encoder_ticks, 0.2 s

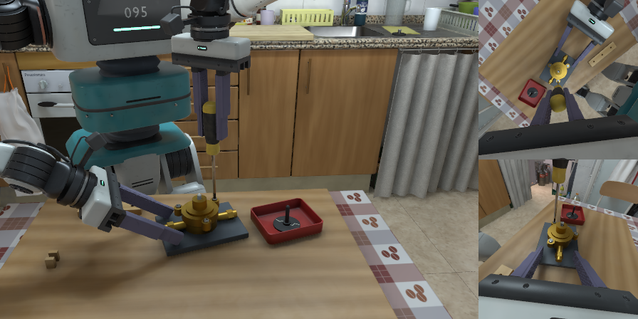R joints 69 56 -100 111 -67 25 -54, 415 -54 43, 13 79 -60, 99 -16 0, 76. L joints 111 21 -98 101 109 -86 20, 407 45 211, 0 0 -100, -85 -53 0, 28. Torso joints 313. Base. Camera 1007 -245 484, -77 45 -45, 50 87 0
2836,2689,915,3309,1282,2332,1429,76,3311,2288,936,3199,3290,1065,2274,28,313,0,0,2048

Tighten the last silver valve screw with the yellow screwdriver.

2840,2683,901,3304,1262,2330,1443,76,3280,2291,967,3195,3266,1040,1935,0,312,0,0,2048
